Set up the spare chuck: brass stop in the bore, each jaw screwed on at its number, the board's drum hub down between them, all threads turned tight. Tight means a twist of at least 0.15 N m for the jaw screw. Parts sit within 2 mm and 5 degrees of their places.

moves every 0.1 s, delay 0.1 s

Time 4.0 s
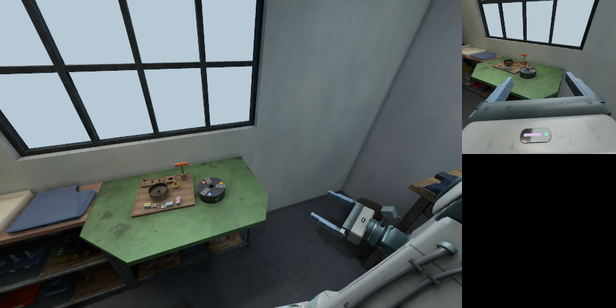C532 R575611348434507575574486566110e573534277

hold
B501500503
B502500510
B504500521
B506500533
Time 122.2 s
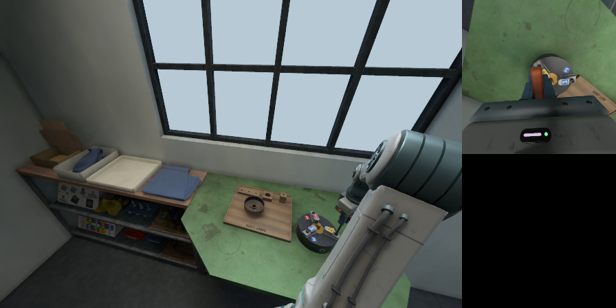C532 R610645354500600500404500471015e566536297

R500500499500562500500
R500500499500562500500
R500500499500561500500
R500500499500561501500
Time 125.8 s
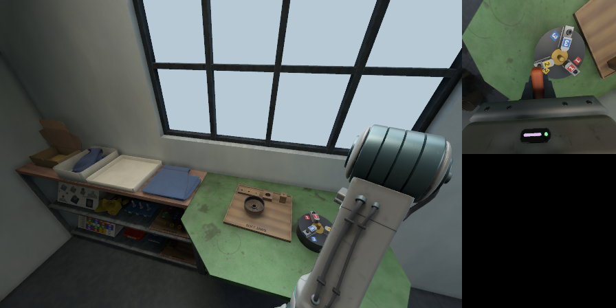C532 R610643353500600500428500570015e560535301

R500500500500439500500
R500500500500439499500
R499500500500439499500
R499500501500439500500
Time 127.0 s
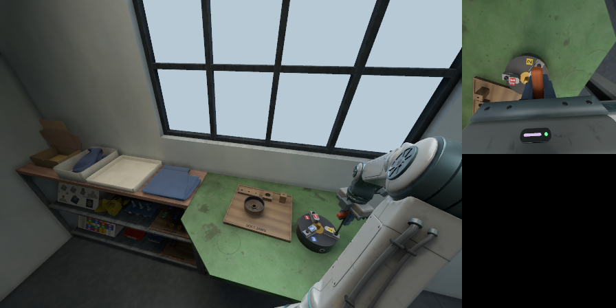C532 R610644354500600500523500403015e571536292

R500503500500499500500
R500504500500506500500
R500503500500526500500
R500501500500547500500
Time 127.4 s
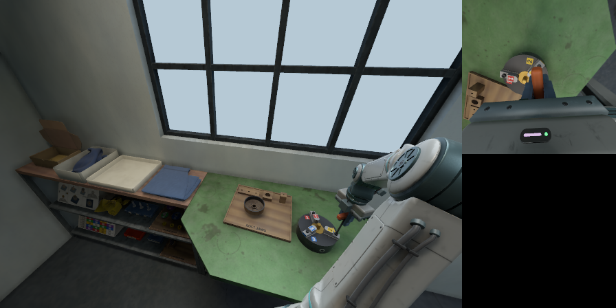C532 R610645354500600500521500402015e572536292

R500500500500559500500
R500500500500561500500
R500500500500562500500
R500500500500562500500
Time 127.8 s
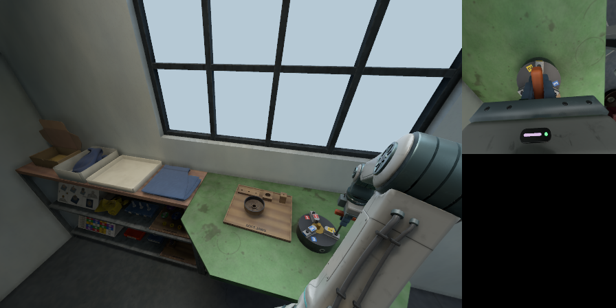C532 R610645354500600500443500418015e568536295

R500500500500561500500
R500500499500561500500
R500500499500562500500
R500500499500562500500
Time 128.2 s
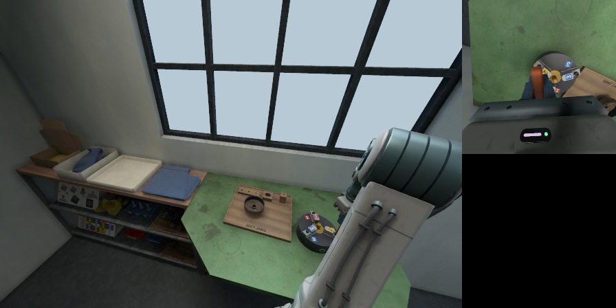C532 R610645354500600500400500492015e564535299

R500500499500562500500e494500506
R500500499500561501500
R500500499501561501500
R500500499500562500500
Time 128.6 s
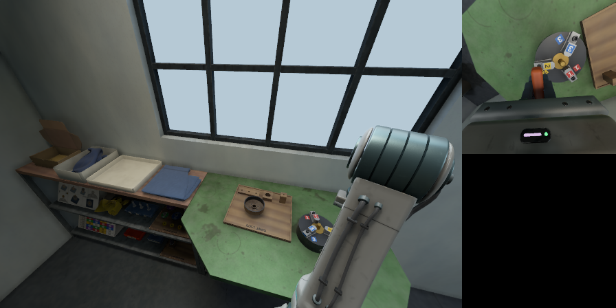C532 R610645354500600500431499572015e561535301

R499500499499562500500
R500500499500562501500
R500500499500562501500
R499500499500561500500
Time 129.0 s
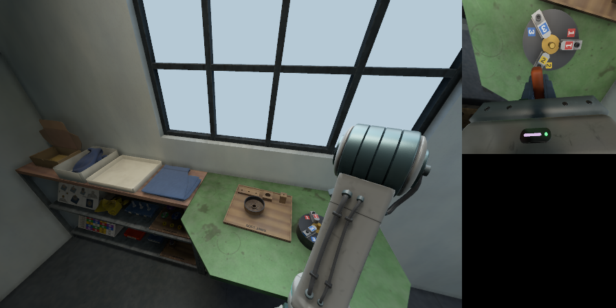C532 R610646353500600501512499599015e557536305

R499500499499561500500
R499500499499562501500
R500500499500562501500
R500500499499562501500
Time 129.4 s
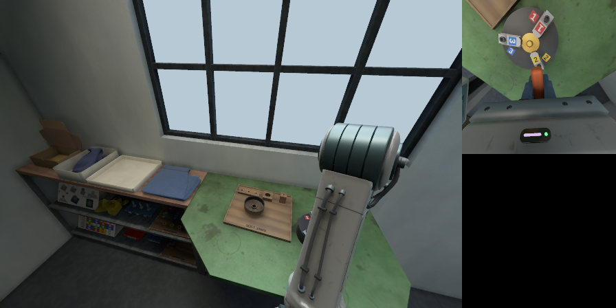C532 R610646353500600501585500553015e552536309

R499500499499562500500
R499500499499557500500
R499500499499537500500
R500500499
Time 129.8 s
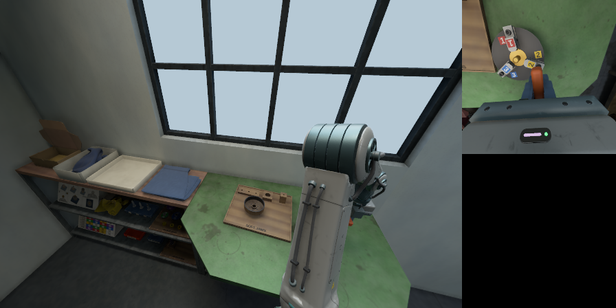C532 R610646353501600501597499474015e548538314

hold
hold
R500496499499496500500
R499493499499489500500
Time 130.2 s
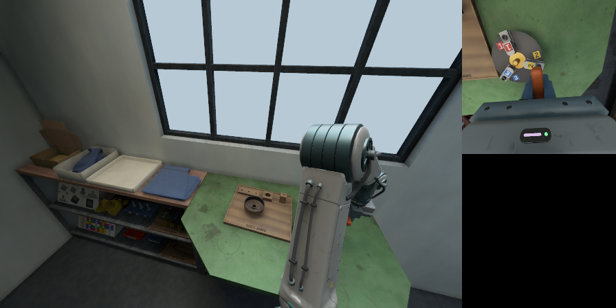C532 R610646353500600500595500469015e547539315

R500494499499469500500
R500498500500451500500
R501500500500441500500
R500500499500439500500
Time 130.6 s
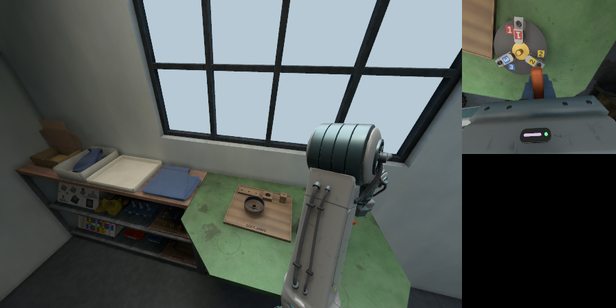C532 R610644353500600500598500518015e549537312

R500499500500439500500
R500500500500439500500
R500500501500439500500
R500499500500439500500e512498488
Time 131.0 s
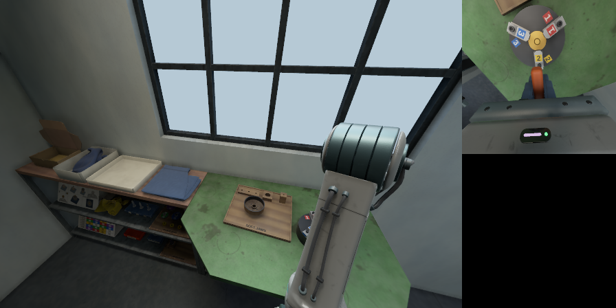C532 R610644353500600500549500587015e553536308

R501499500500439500500
R501500500500440500500
R500500500500439500500
R500500500500439499500
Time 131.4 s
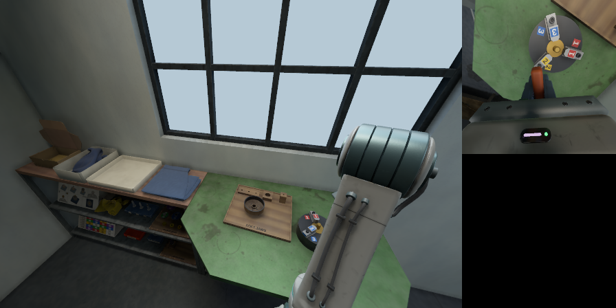C532 R610644353500600500465500594015e558535303

R500500500500439499500
R500500501500439499500
R500500501499439500500
R500499500499439500500
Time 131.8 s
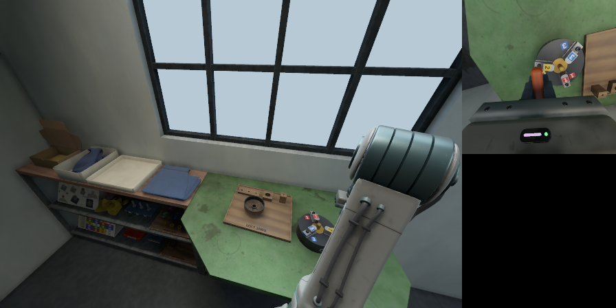C532 R610644354500600500405500533015e561535300

R500500500500439500500
R500500500500439500500
R500500500500439499500
R500500501500439499500
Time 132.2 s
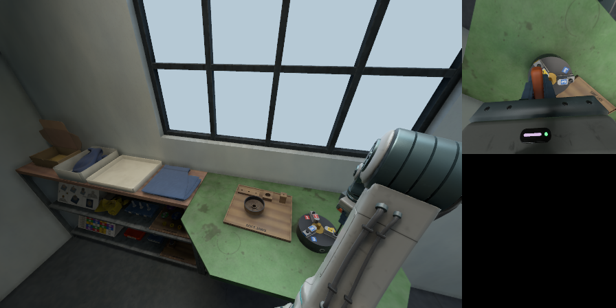C532 R610644354500600500414500448015e564535298

R499500500500439500500e512501490
R500500500500439500500
R500500500500439500500
R499500500500443500500
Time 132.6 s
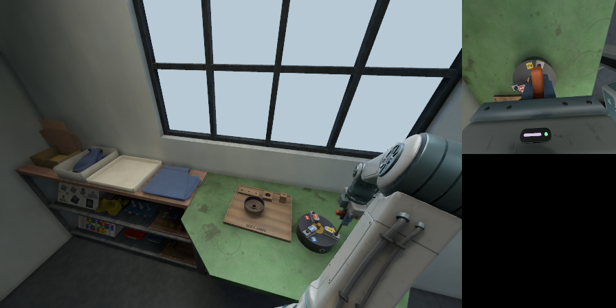C532 R610644354500600500485500401015e569536294

R500500500500463500500
hold
R500499500500498500500
hold
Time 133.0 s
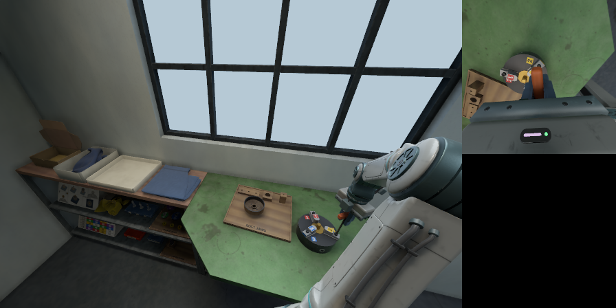C532 R610644354500600500528500404015e571536292

R499500500
R500502500
R500503500
R500503500
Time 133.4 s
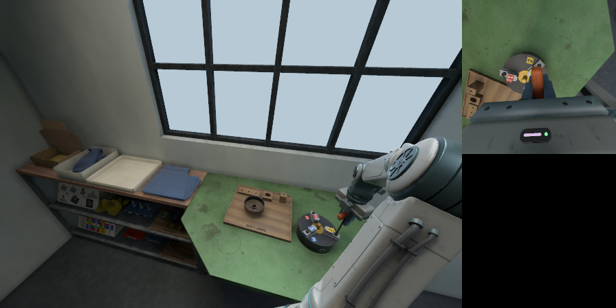C532 R610644354500600500528500404015e571536292

R500504500500505500500
R500503500500526500500
R500501500500548500500
R500500500500559500500
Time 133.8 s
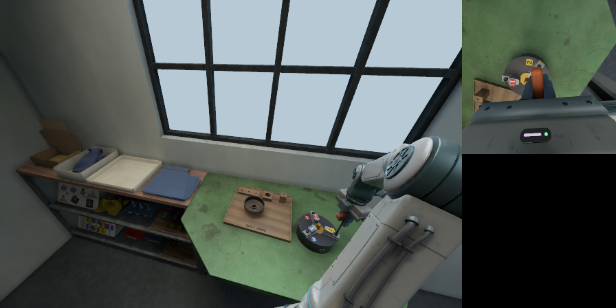C532 R610646354500600500504500400015e571536293

R500500500500561500500
R500500500500561500500
R500500500500561500500
R500500499500561500500
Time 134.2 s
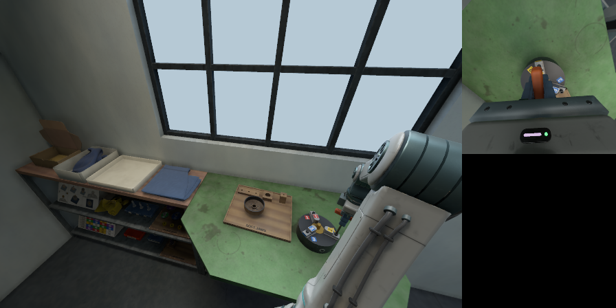C532 R610646354500600500426500432015e567536297

R500500499500561500500
R500500499500561501500
R500500499500562501500
R500500499500562500500
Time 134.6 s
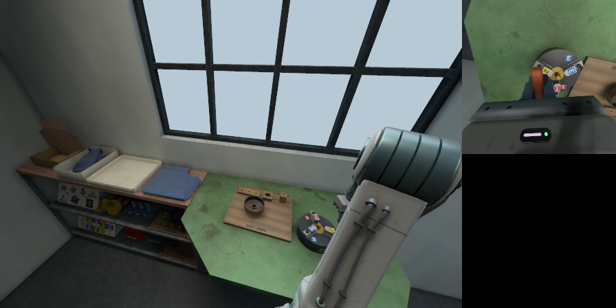C532 R610646354500600500401500513015e563535300

R500500499500561500500
R500500499500561501500
R500500499500561501500
R499500499499561500500
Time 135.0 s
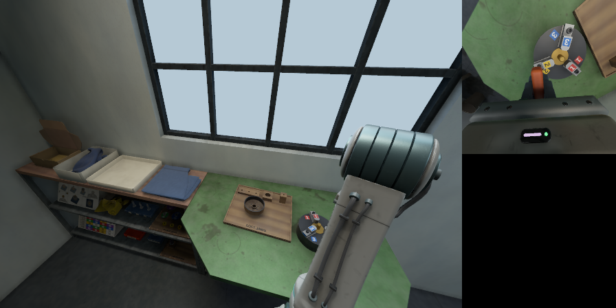C532 R610646353500600501447499585015e559536303

R499500499499561500500e493501507
R500500499500562501500
R500500499500562501500
R499500499500561501500
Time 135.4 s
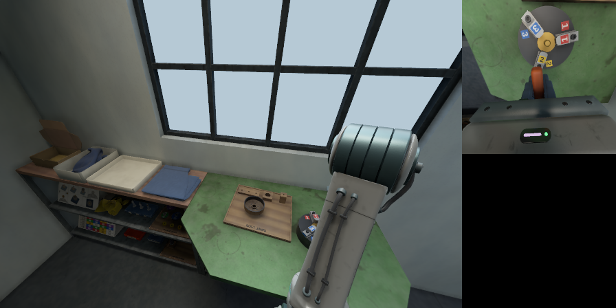C532 R610646353500600501521499598015e556536306

R499500499499559500500
R499500499499550500500
R499500499499539501500
R500500499500523501500
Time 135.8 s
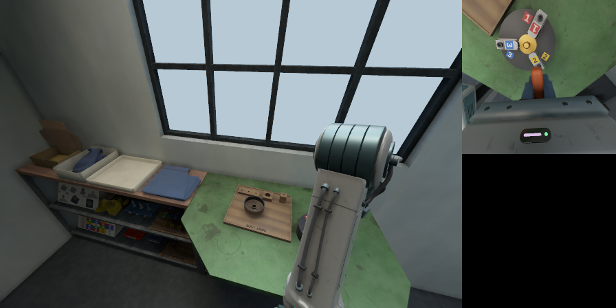C532 R610646353500600500589500546015e551537310

hold
hold
hold
R499499499500496500500
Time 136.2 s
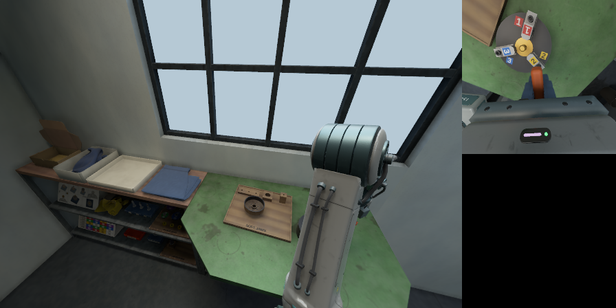C532 R610646353500600500594500534015e551537312

R499497499500492500500
R499488499500491500500
R498480499500489500500
R495477500500474500500
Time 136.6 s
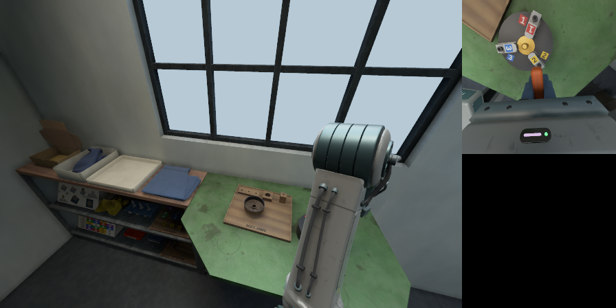C532 R610643353500600500590500543015e550537310

R492480501499457500500
R490487501499447500500
R489493501500443500500
R488497501500442500500
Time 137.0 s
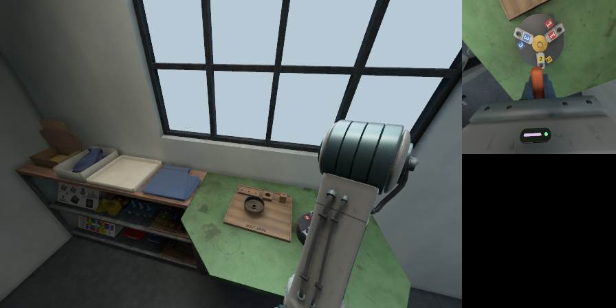C532 R607636354500600500548500587015e549533304

R489498501500442500500
R489498502500442500500
R489498501500442500500
R489499501499442500500
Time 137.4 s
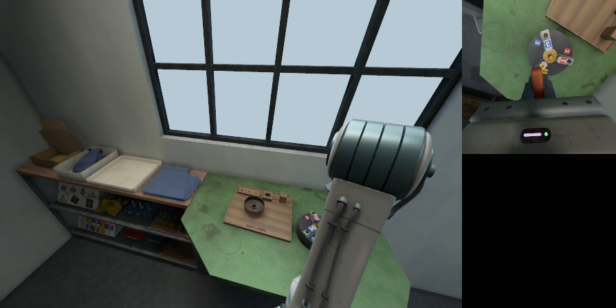C532 R602635354500600500468500595015e550532299

R489499501499442499500
R489499502500442500500
R488498501500442500500
R488499501500441500500
